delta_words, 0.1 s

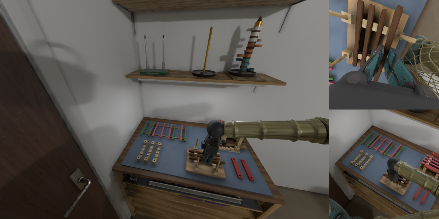R 251 584 413, 1 100 0, -19 0 -98, 13. Base. Camera 694, 0 51 86, 100 0 0

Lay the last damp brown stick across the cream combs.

R down 34 tipaway 0 close 1 B500500500
